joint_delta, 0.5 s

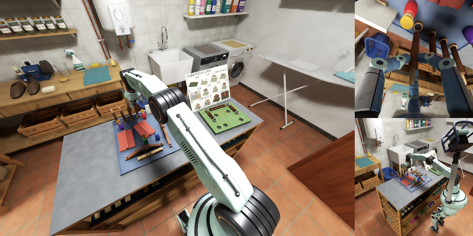R joints -9 55 41 -1 57 -77, 751 125 151, 34 6 -94, 5 100 8, 14, tips 0 -15 146, 14 7 146, -12 7 146. Torso joints 292. Base. Camera 41 171 684, 60 -33 -73, -48 -87 0

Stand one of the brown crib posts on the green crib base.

R528418530506555500486t500506497i492494496m507496496 B500500500
